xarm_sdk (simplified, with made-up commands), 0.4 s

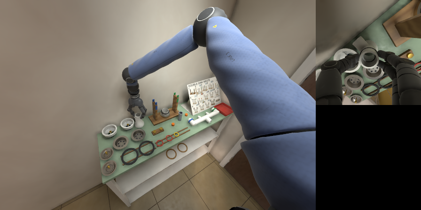R 778 65 123, 0 0 -100, -33 -94 0, 44, tips 0 -34 177, 15 33 178, -15 33 178. Base. Head -8 38. Camera 144 -14 716, 78 -10 -62, -13 -99 0
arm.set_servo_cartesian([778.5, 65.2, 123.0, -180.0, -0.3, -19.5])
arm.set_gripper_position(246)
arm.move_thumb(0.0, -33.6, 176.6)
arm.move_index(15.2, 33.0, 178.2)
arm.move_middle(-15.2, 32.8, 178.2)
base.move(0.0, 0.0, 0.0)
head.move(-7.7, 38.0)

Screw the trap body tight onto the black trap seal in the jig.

arm.set_servo_cartesian([761.7, 43.6, 162.8, -179.9, 0.0, -17.9])
arm.set_gripper_position(150)
arm.move_thumb(0.0, -3.3, 165.2)
arm.move_index(15.2, 8.4, 170.8)
arm.move_middle(-15.2, 8.3, 170.8)
head.move(-7.5, 38.0)
